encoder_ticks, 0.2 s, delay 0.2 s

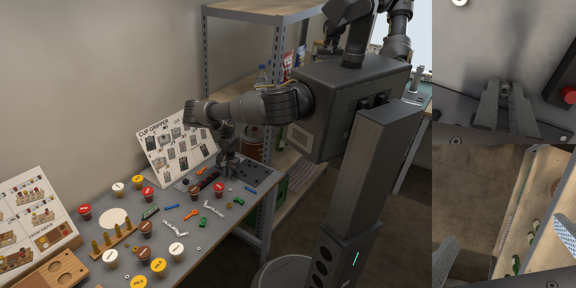R joints 141 44 -121 131 -72 31 -150, 399 -301 477, 0 0 -100, 63 78 0, 110. L joints 69 23 -117 87 -53 -17 93, 452 203 14, -1 0 -100, 86 52 -1, 13. Torso joints 896. Base. Camera -544 812 983, 73 -40 -55, -49 -87 -1
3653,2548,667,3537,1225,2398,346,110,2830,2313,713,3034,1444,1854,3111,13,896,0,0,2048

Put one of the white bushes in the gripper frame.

3653,2548,667,3537,1225,2398,346,110,2853,2326,725,3076,1415,1852,3136,7,896,0,0,2048
